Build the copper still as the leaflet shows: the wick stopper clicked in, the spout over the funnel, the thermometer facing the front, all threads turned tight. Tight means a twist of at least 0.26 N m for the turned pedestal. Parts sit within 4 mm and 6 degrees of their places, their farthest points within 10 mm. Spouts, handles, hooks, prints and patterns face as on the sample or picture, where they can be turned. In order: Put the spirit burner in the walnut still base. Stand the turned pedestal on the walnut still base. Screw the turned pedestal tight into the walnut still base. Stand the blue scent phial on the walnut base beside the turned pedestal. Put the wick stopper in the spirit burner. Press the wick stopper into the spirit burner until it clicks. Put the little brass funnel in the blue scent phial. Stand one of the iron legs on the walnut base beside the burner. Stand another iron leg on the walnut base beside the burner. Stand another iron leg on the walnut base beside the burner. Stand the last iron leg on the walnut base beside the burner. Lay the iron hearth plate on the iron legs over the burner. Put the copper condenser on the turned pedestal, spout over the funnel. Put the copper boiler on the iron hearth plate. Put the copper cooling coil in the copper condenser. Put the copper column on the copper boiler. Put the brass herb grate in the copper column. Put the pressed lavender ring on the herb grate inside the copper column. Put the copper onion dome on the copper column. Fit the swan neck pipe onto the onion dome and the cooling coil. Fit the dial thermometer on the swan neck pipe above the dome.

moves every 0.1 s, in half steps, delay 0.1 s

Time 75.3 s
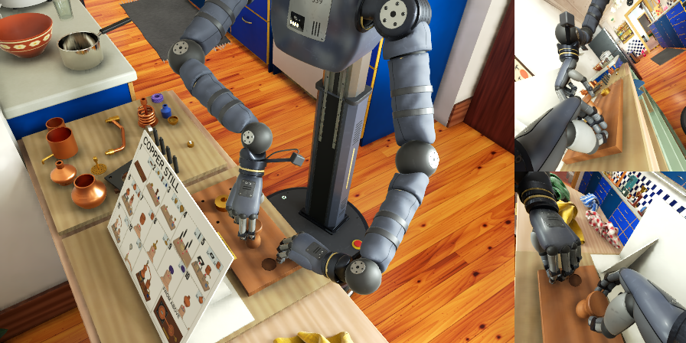C544 R497716425501600500470500404039t513516624i524571625m505570625r490543556l478542551e455653512 L522729414462587533565550442002t516460623i521444625m504444626r488443622l473441609e593678444

R504500495501572502500
R506500494501550502500
R505500492500538500500
R505500492500534500500e536498483 Lt497526504
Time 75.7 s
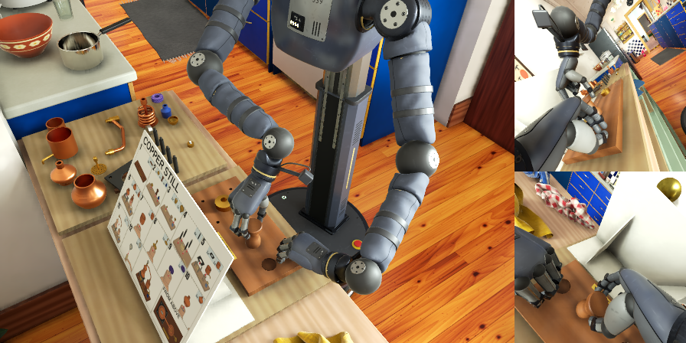C544 R497716426500600501429500430039t512516624i524571625m505570625r490543556l478542551e467657508 L522729414462587533565550442002t515460623i521444625m504444626r488443622l473441609e593678444

R505500492502534499500e535494481
R505500492502532499500
R505500492500520500500t508523496m501489496
hold
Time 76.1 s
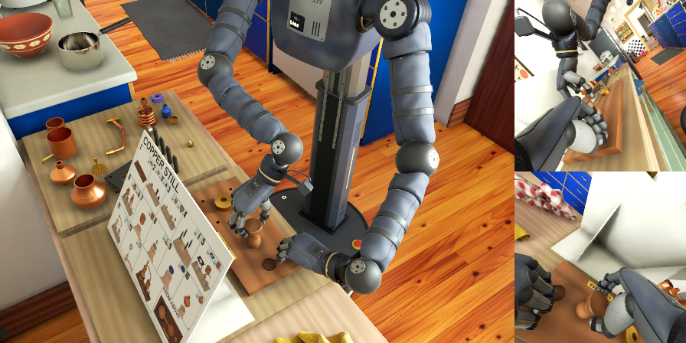C544 R497716426500600500413501450039t512516624i524571625m505570625r490543556l478542551e474657504 L522729414462587533565550442002t515460623i521444625m504444626r488443622l473441609e593679444

hold
R505502492502500499500
Lt498525504
R500502496500500500500
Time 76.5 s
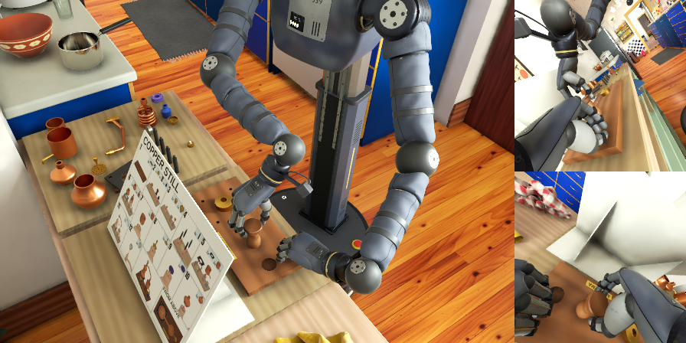C544 R497716426500600500412500453039t512516624i524571625m506570625r490543556l478542551e475657504 L522729414462587532565550442002t515460623i521444625m504444626r488443622l473441609e593679444

hold
hold
hold
R500502496
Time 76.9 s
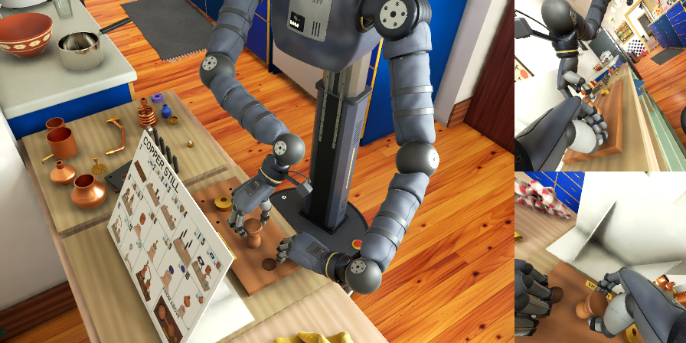C544 R497716426500600499412500453039t514516624i524571625m506570625r490543556l478542551e475658504 L522729414462587532565550442002t515460623i521444625m504444626r488443622l473441609e593679444

Lt498525504
hold
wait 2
R502502492t503512498i499494499m500495498
R505502490t499500500i500499500m500499500
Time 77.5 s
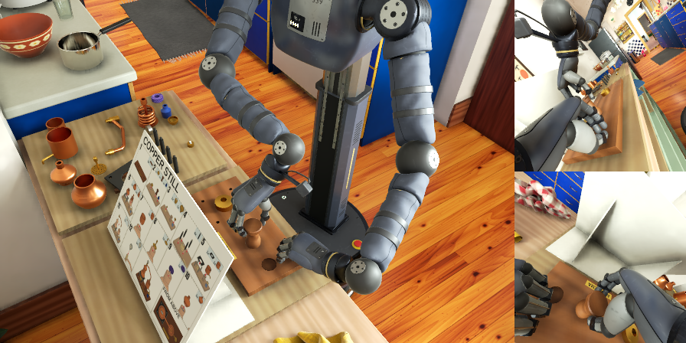C544 R497716426500600499412500453039t515516624i524571625m506570625r490543556l478542551e474658505 L522729414462587533565550442002t515460623i521444625m504444626r488443622l473441609e593679444

R505502490502500499500t500499500i500502500m500501500 Lt498524504
R507502491t501498500i500503500m500502500
Rt502497500i500504500m500503500
Rt502496500i500506500m500507499r500499502l500499501
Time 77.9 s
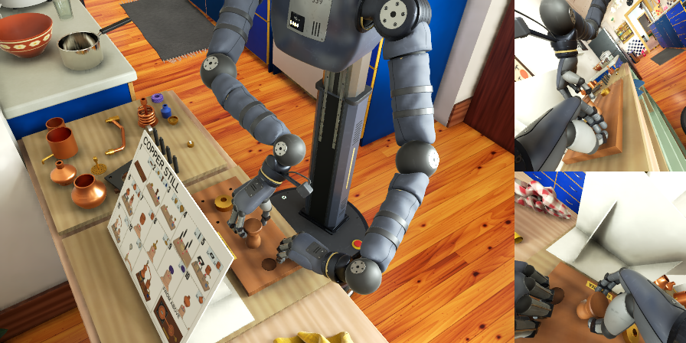C544 R498716425500600500412500453044t513514624i524573625m506573626r490543556l478542551e476657504 L522729414462587533565550442002t515460623i521444625m504444626r488443622l473441609e593679444

Rt501500500m500507499r501496503l501497503
Rt501502500r500499505l500499504
R496504498502498499500t500503500m500501500r500499504l501499503
R498504497502496499500t500502500i500501500r500501505l500501504
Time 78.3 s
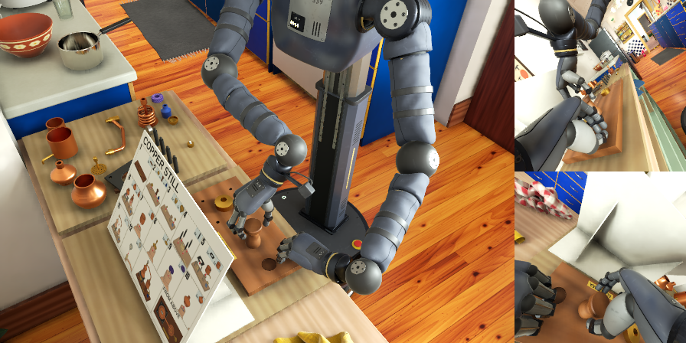C544 R498716425500600500412500453052t515512624i524578625m506580625r490540559l478540553e476657504 L522729414462587533565550443001t515459623i521444625m504444626r488443622l473441609e593679444

R498502497502482499500l501499504
R498502497500458500500r500501503l501499504
R496502498500434500500r500500502
R496502498500414500500l500500501e421486531
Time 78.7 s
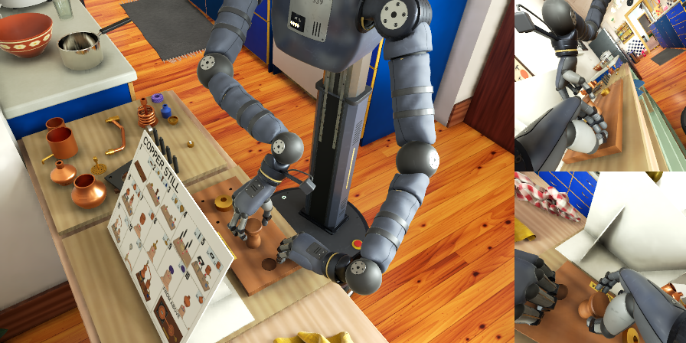C544 R498716425501600501417501444050t515514624i524579625m506580625r490541564l479539558e471657506 L522729414462586533565550443001t515459623i521444625m504444626r488443622l473441609e593679444

R496502498499404498500r500499501
R498504497501400497500r500499501e427472530
R498502497501402497500
R498502497501408497500
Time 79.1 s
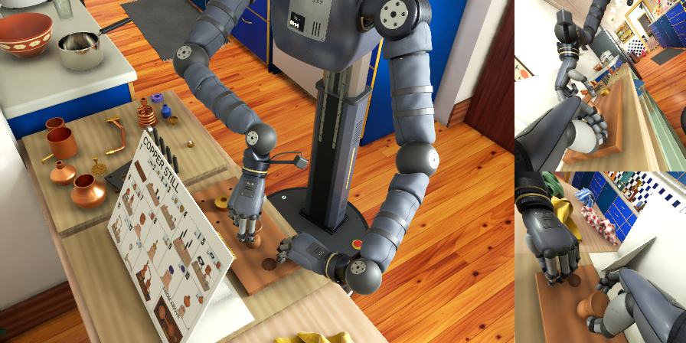C544 R498716425500600501477501403051t515514624i524579625m506580625r490540566l479539559e455653512 L522729414462587533565550443001t515459623i521444625m504444626r488443622l473441609e593679444

R498502497499418498500e474462499
R497500495499430498500
R497500495499440498500
R499502494501444497500
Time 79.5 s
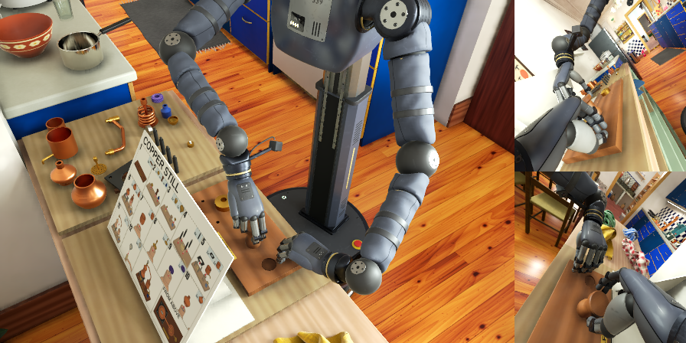C544 R498716425500600501538501407051t515514624i524579625m506580625r490540566l479539559e449646513 L522729414462587533565550443001t515459623i521444625m504444626r488443622l473441609e593679444

R499502494499442498500
R500502496499438498500
R499502498500434500500
R498502497500428500500
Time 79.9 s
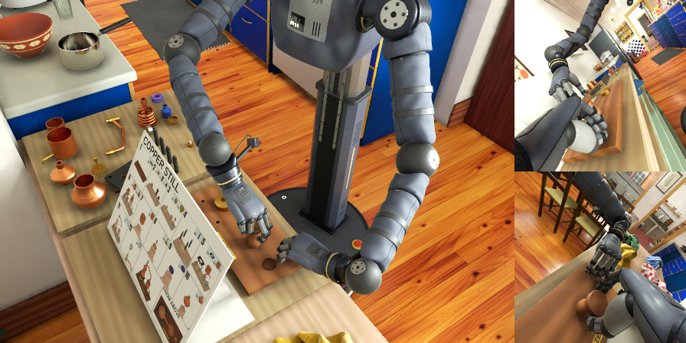C544 R498716425500600500573500432051t515514624i524579625m506580625r490540566l479539559e453648511 L522729414462587533565550443001t515459623i521444625m504444626r488443622l473441609e593679444

R500502496500440500500
R501502497500470500500
R499502498500492500500
hold
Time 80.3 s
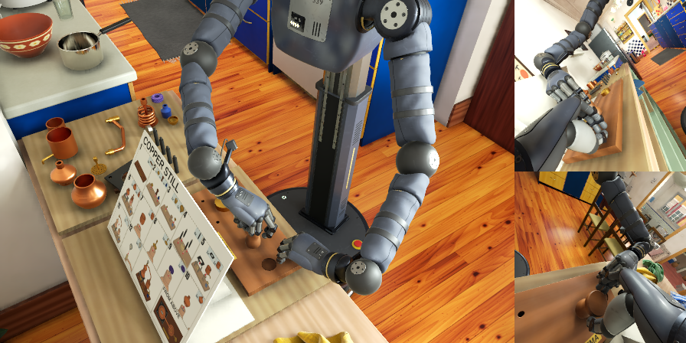C544 R498716425500600501594500465051t515514624i524579625m506580625r490540566l479539559e463649505 L522729414462587533565550443000t515459623i521444625m504444626r488443622l473441609e593679444

hold
Rt500505500i500495500m500496500
hold
R498502497500504500500t500500501i500495500m500496500
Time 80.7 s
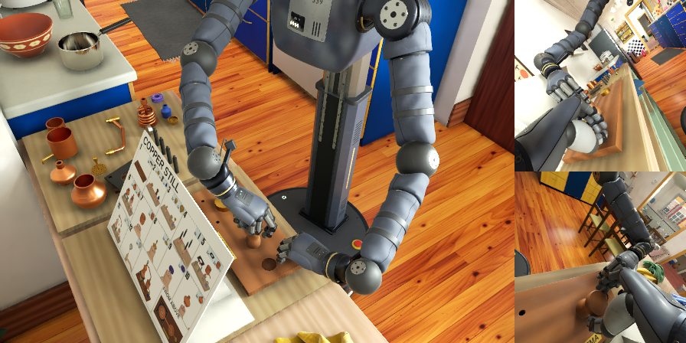C544 R498716425501600500594500466049t515514624i524578625m506579625r490540566l479539559e463649505 L522729414462587533565550443000t515459623i521444625m504444626r488443622l473441609e593679444

R498502497500508500500t500499500i500495500m500496500 Lt498526504
R498504497501524502500i500495500m500496501
R498504497501542502500i500501500m500496501
R496504498500556500500i500501500m500495500e449492528
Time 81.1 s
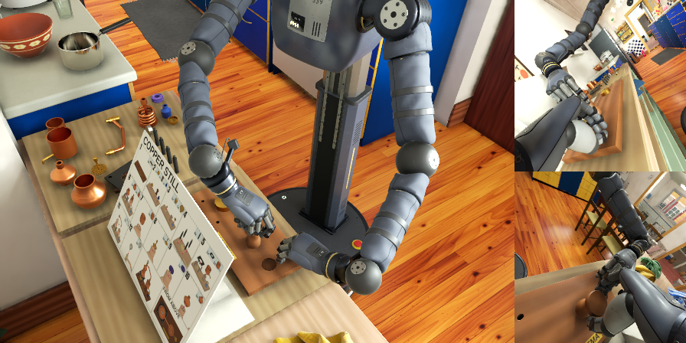C544 R498716425500600501591500458044t515514625i524573626m506573625r490540566l479539559e460649506 L522729414462587533565550443000t515459623i521444625m504444626r488443622l473441609e593679444

R496504498500566500500m500494500
R498502497502566499500t501507500i499496500m500496499 Lt498525505
R499502498501560497500t502521496i499490498m500490496r500500498l500501498
R499502498500558500500t503534491i498484496m499484493r500500497l501500497
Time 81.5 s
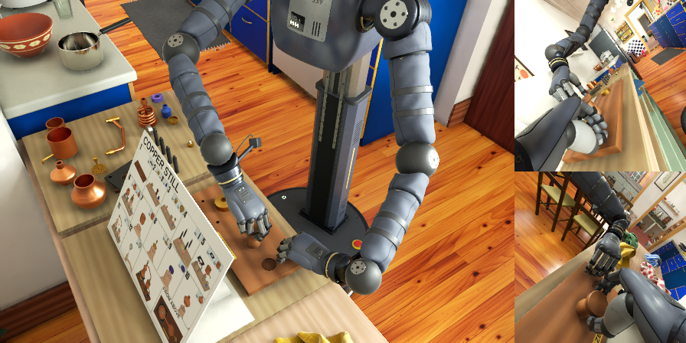C544 R498716425500600501563501422042t515515624i524573626m506570626r490540566l479539559e451646511 L522729414462587533565550443001t515459623i521444625m504444626r488443622l473441609e593679444

R501502497502562499500t504537489i498483495m499482492r500500497l501501497
R502502496502570499500t504538489i498481495m499480492r500500497l501501498e510532508 Lt498526504
R502500496500578500500t505537488r500500497l500500498
R501500495498578501500r500500497l500500498 Lt498527504
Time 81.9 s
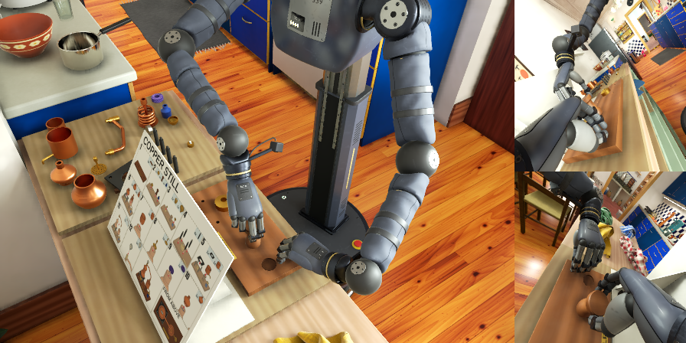C544 R498717425500600501521501402038t513518624i523571625m505570625r490540563l479540556e449646513 L522729414462587533565550443000t516459623i521444625m504444626r488443622l473441609e593678444

R501500495498572501500r500500497l500500498 L499524505
R501498495500564500500 Lt497527504
R501500495500558500500t507537488r500501497l500501498 Lt497528504
R503500493500556500500
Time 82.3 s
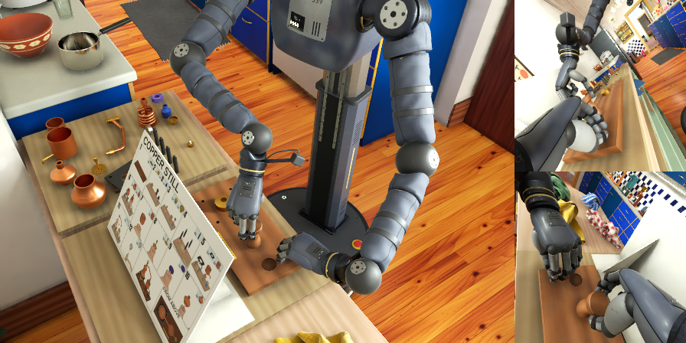C544 R498716425500600500474501403038t513518624i524571625m505570626r490540559l479540554e456654512 L522729414462587533565550442001t516459623i521444625m504444626r488443622l473441609e593678444

R503500493501556502500
R503500493501556502500t507538488r499501499l500501499 Lt497528503
R503500493500556500500
R503500493500556500500
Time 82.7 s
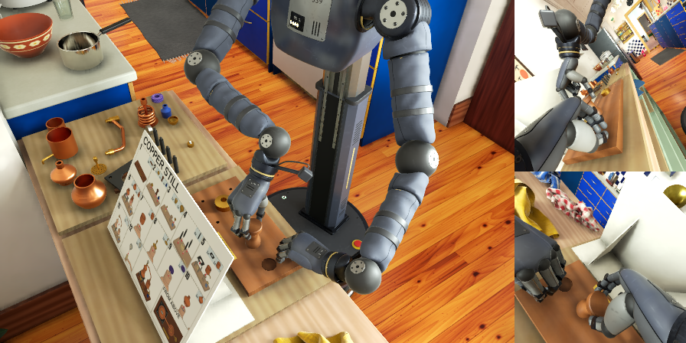C544 R497716426500600500433501425038t512517624i524571625m505570626r490541557l478541552e466657508 L522728414462587533565550442002t516460624i521444625m504444626r488443622l473441609e593678444

R503500493501552502500t508538488r500501499l500500499
R505500492501532502500 Lt496528504
hold
R503500493502502499500
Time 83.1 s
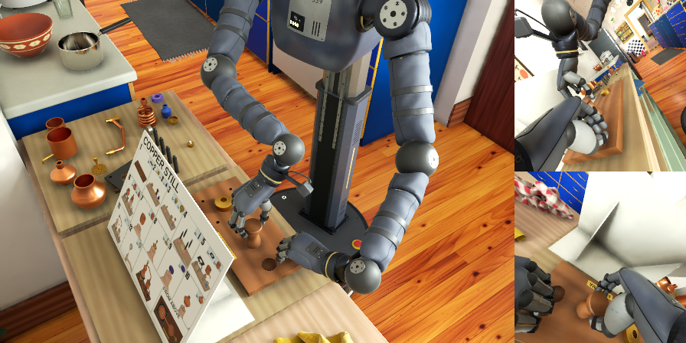C544 R497716426500600500412500452038t512517624i524571625m505570626r490542556l478542551e476659505 L522729414462587533565550442003t515461623i521444625m504444626r488443622l473441609e593679444

Lt497527503
R500504496500500500500t510538488r500501500 Lt497527503
hold
Lt497527504
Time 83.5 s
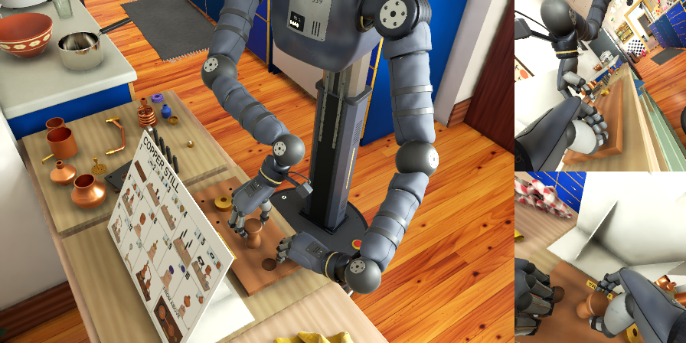C544 R497717426501600500412500452038t512517624i524571625m505570626r490543556l478542551e475659505 L522729414462587533565550442003t515461623i521444625m504444626r488443622l473441609e593679444

R500502493 Lt497526504
Rt506533491i498484496m500484494
R504500491t502514498i499493499m500493498 Lt497525504
R505498490t500499500i500501500m500501500
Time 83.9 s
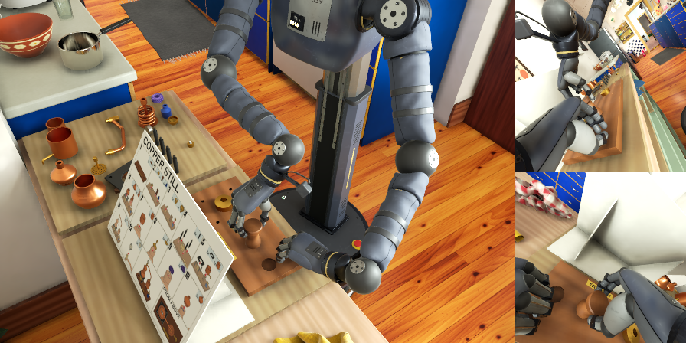C544 R497717426501600500412500452038t514517624i524570625m505569626r490543556l478542551e475659505 L522729414462587533565550442003t515461623i521444625m504444626r488443622l473441609e593679444

Rt500498500i500502500m500502500 Lt498524504
Rt502498500i500503500m500503500 Lt498523504
R504502495t502497500i500504500m500503500
Rt502496500i500506500m501508499r500498503l500499503
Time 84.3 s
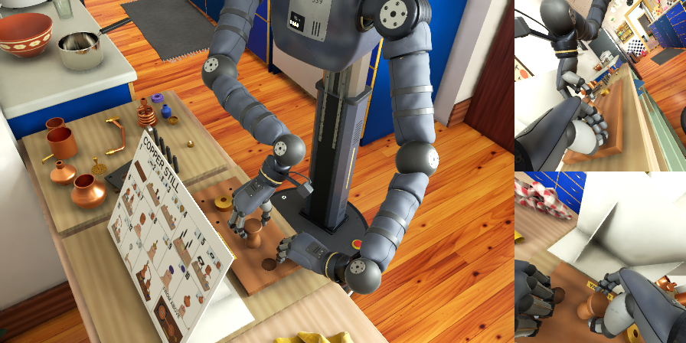C544 R498716425500600499412500452044t513514624i523573626m505572626r490543556l478542551e476659505 L522729414462587533565550442002t515460623i521444625m504444626r488443622l473441609e593679444

Rt501499500m501508499r500497504 Lt498523505
Rt501501500m501505499r500498507l501498506
Rt500503500m501501500l501499504
Rm501499500r500500504l500500503
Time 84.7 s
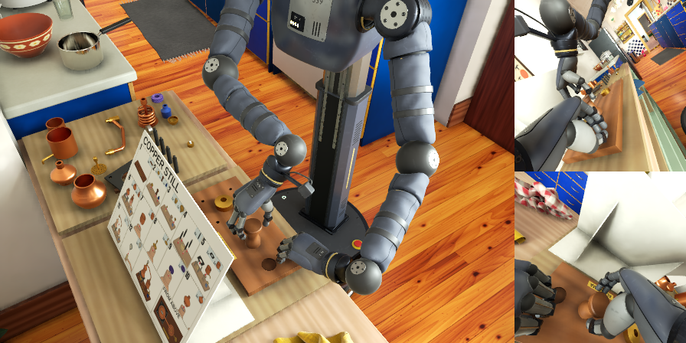C544 R498716425500600500412500452053t515512624i523579626m506581625r490540560l478540554e476659505 L522729414462587533565550443000t516459623i521444625m504444626r488443622l473441609e593678444

Rr500500502l500500502
R498502497502496499500t500501500r500500502 Lt498525504
R498502497502476499500r500500502
R498502497500450500500l501500501 Lt497526504
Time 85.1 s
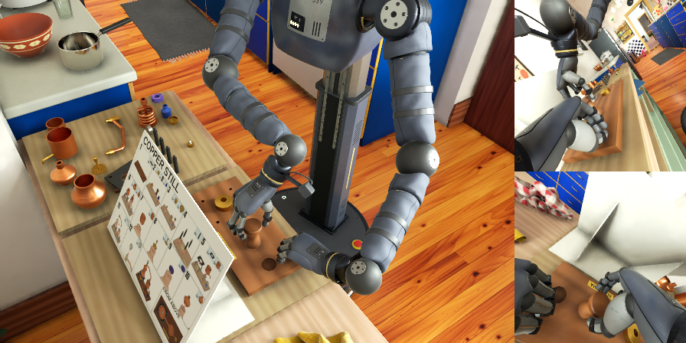C544 R498716425500600500413501451050t515514624i523579626m507580625r490540565l478540558e476659505 L522729414462587533565550443000t516459623i521444625m504444626r488443622l473441609e593678444

R496504498500426500500e428494527
R496502498502410499500 Lt497527504
R496502498501404497500 Lt497527503
R498502497499402498500e430470528 Lt497528503
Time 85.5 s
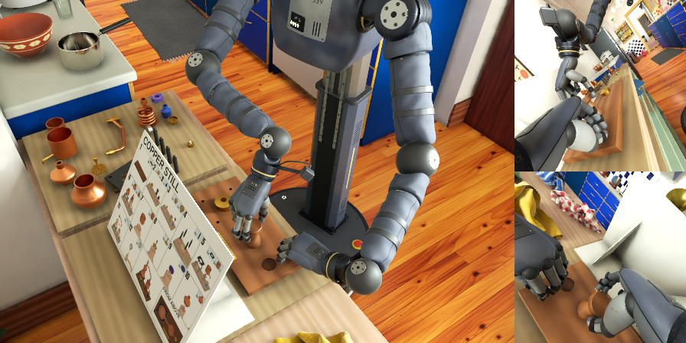C544 R498716425500600501447501415050t515514624i523579626m507580625r490540566l479540559e463657510 L522729414462587533565550443000t516459623i521444625m504444626r488443622l473441609e593679444

R498502497499404498500
R498502497501410497500 Lt497528504
R498504497501422497500
R497502495499432498500
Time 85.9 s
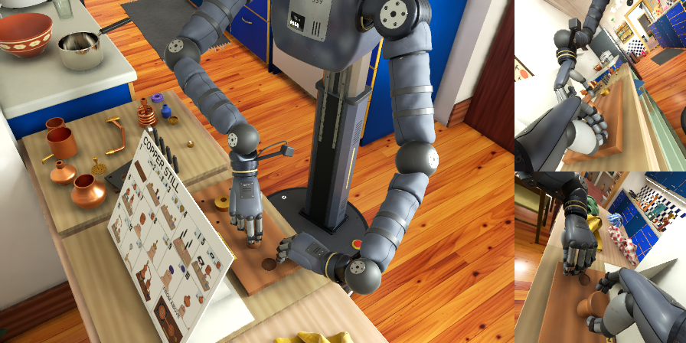C544 R498716426500600501516501401050t515514624i523579626m507580625r490540566l479540559e451651514 L522729414462587533565550443002t515460623i521444625m504444626r488443622l473441609e593679444

R497500495499438498500
R497500495501442497500 Lt497527504
R499502494501442497500 L500526504t497526504
R500504496500438500500
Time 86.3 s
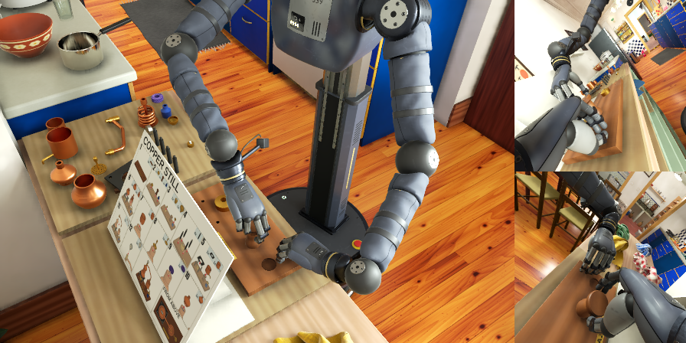C544 R498716425500600501559501419050t515514624i523579626m507580625r490540566l479540559e451648513 L522729414462587533565550443002t515460623i521444625m504444626r488443622l473441609e593679444

R500502496500432500500 Lt498525505
R500502496500428500500
R501504497499448498500 Lt498525505
R501502497499478498500 L499526505t498525504
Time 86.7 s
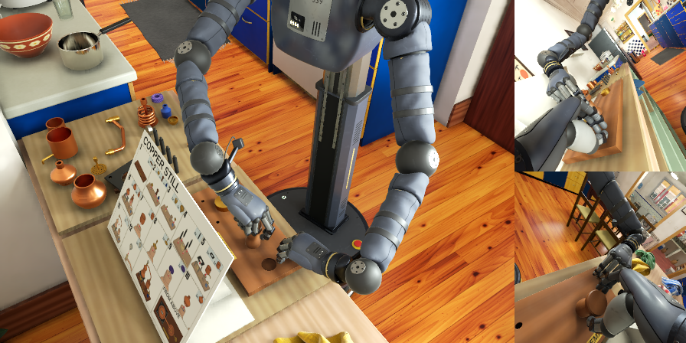C544 R498716425500600501590500457050t515514624i523579626m507580625r490540566l479540559e461650506 L522729414462587533565550443001t516459623i521444625m504444626r488443622l473441609e593678444

R496502498 Lt498527504
Lt497527504
Lt497527504
Lt497527504
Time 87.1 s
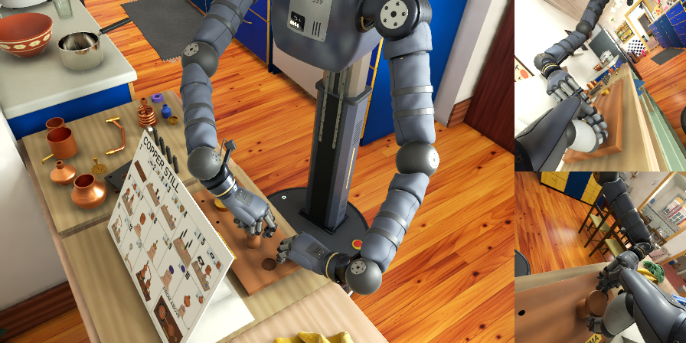C544 R498716425501600500594499466050t515514624i523579626m507580625r490540566l479540559e464650505 L522729414462587533565550443000t516459623i521444625m504444626r488443622l473441609e593678444

Rt500505500i500495500m500495500 L499524505t497528504
hold
R498502497500502500500t501500500i500495500m500495500 Lt497528503
R500502496500504500500t500499500i500494500m500495500 Lt497529503
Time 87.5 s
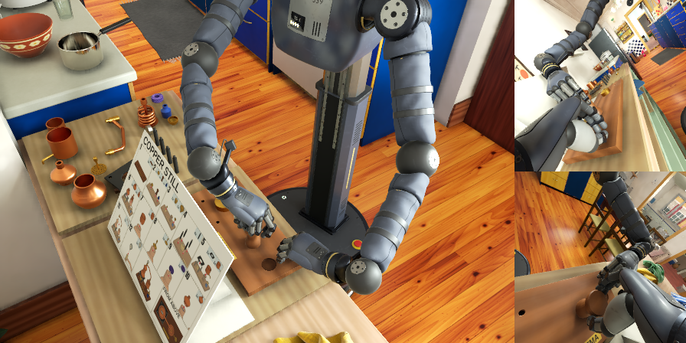C544 R498716425501600500594500466045t515516624i523575626m507576625r490540566l479540559e464650505 L522729414462587533565550443001t515460623i521444625m504444626r488443622l473441609e593679444

R500504496501508502500i500499500m500495500 L500524504
R499504498503518501500m500495500
R496502498502530499500t500501500i500498500m500499500e466498521
R496504498500542500500t501513498i499492498m500495498r500500499
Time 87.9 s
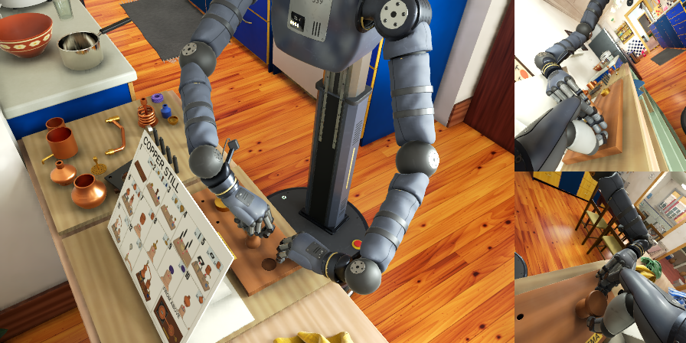C544 R498716425500600501591500459043t514514625i524573626m507571626r490540566l479540559e462650506 L522729414462587533565550443002t515460623i521444625m504444626r488443622l473441609e593679444

R496504498500550500500t503527495i499485497m499489496r500500497l500500498
R499502498500552500500t504538488i498480494m499482493 L500524504t497527504
R499502498500552500500t505537489r500500497l501500497
R501502497500552500500t506537488i497478494m499482493r500500497 Lt498526504
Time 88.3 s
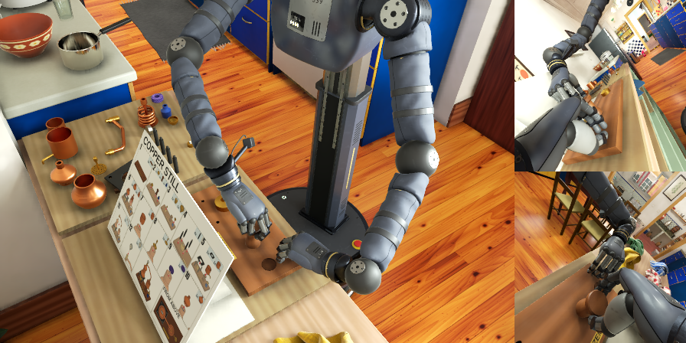C544 R498716425500600501572500430038t513518624i524572626m506570625r490540564l479540557e453649511 L522729414462587533565550443002t515461623i521444625m504444626r488443622l473441609e593678444

R501502497502552499500r500500497l501500498 Lt498525504
R502502496502554499500m500482493r500500497l500500498e492484498
R502502496500554500500 Lt498524504
R502502496500552500500r500501497l500500498
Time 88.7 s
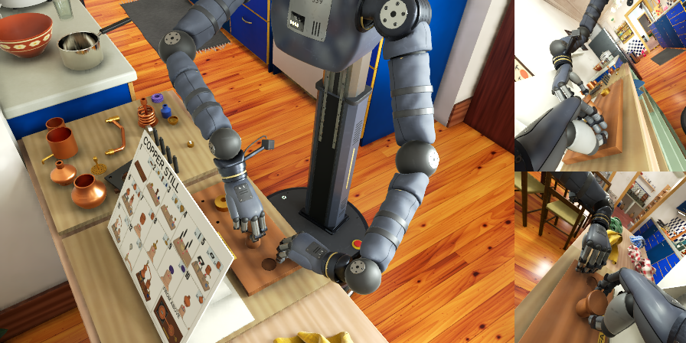C544 R497716425500600501539501408038t513518624i524571626m505570625r490540561l479540555e449645513 L522729414462587533565550443002t515460623i521444625m504444626r488443622l473441609e593679444

R502502496500552500500 Lt498524505
R504500495500552500500 Lt498523505
R504500495500554500500t507538488r499501498l500501499
R504502495500554500500 Lt498523504
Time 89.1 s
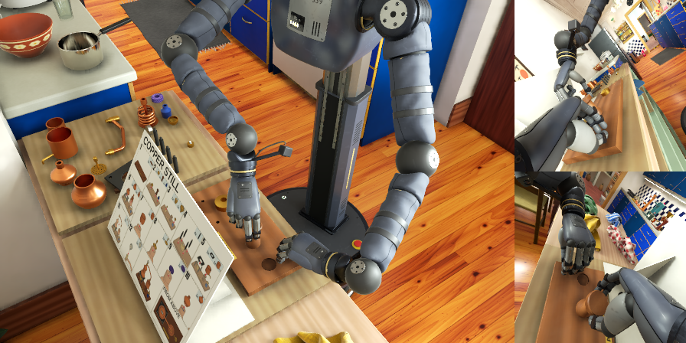C544 R497716425500600501502501400038t513517624i524571626m506569625r490541558l479540553e451649513 L522729414462587533565550442001t515460623i521444625m504444626r488443622l473441609e593679444

R506500494500552500500e537532492 L499526505t498524504
R506502494501552502500t509538488r500501499l500501499e543534490
R506502494501554502500e546524487 L499524505
R506500494502554499500 Lt498525504
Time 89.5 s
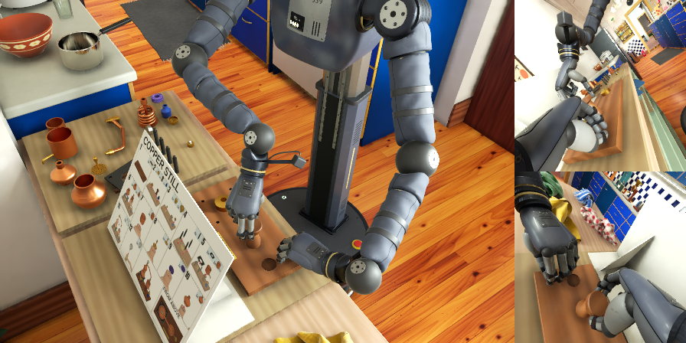C544 R497716425500600500463500407038t512517624i524570626m506569625r490542556l478541552e458655512 L522729414462587532565550442001t516460624i521444625m504444626r488443622l473441609e593679444

R506502494502552499500
R508502493500552500500 Lt498525503
R508500493501552502500e553498473
R507500491501552502500e554490470
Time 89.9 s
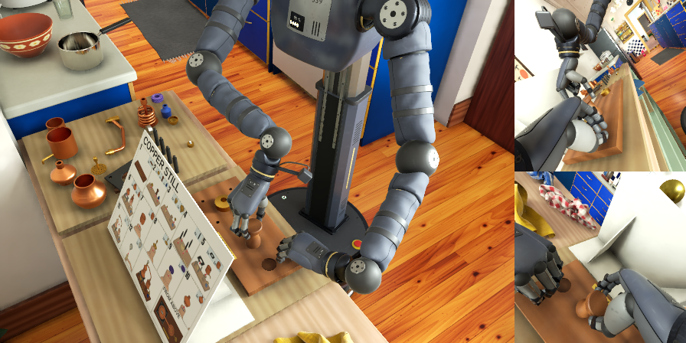C544 R497716426501600500430501429038t513517624i524570626m506569625r490542556l478542551e467658508 L522728414462587532565550442002t515460624i521444625m504444626r488443622l473441609e593678444

R507502491500544500500t510538488m499483494r500501500e548492476 Lt498525504
R507500491500524500500
hold
hold
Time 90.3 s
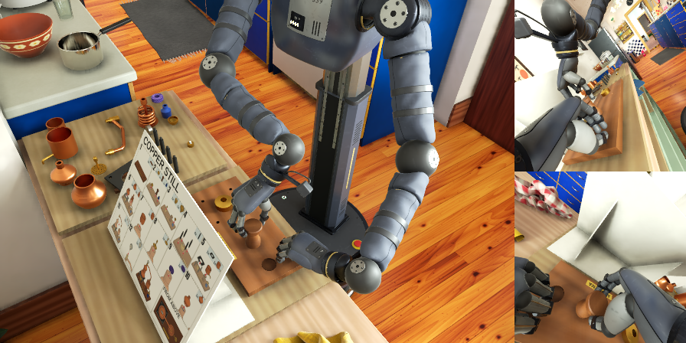C544 R497716426500600500412500452038t513517624i524571626m505569625r490543556l478542551e475657504 L522728414462587532565550442003t515461623i521444625m504444626r488443622l473441609e593678444

R500504496
Lt498525503
hold
hold
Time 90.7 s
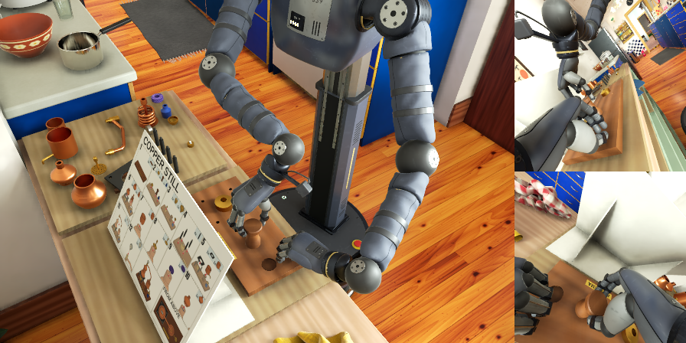C544 R497716426500600500412500452038t515517624i524571626m505568625r490543556l478542551e474657505 L522728414462587532565550442002t515461624i521444625m504444626r488443622l473441609e593678444

Rt505528493i498485496m501489496
Rt501508499i499496499m500497499
Rt500499500i500501500m500501500 L499526503t498524504
Rt500498500i500502500m500502500
Rt501497500i500503500m500503500 L500526504t498524504
Rt501497500i500505500m500505500 L500526504t498523504
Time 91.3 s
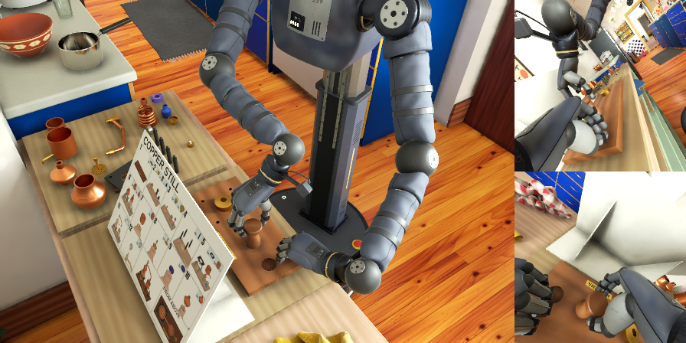C544 R497716426500600500412500453042t515514624i523573626m505570625r490543556l478542551e474657504 L522729414462587533565550442002t515461623i521444625m504444626r488443622l473441609e593678444

Rt501496500i500507500m501509500r500500503l500499504
Rt500500499i501505500r500499504l500499503
R498502497t500502500m501504500r500496505l501498506 Lt498523505
Rr500498505
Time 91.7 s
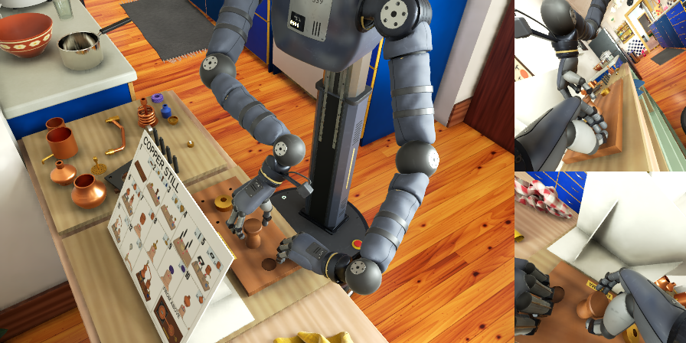C544 R497716426500600500412500452053t515511624i523579626m506579625r490543559l478541554e475657504 L522729414462587533565550443001t516459622i521444625m504444626r488443622l473441609e593678444

Rt500502500i500500499r500500504l500500503
R501502495r500501503l500500502
R503502493502492499500r500500502
R503502493502468499500 Lt498525504
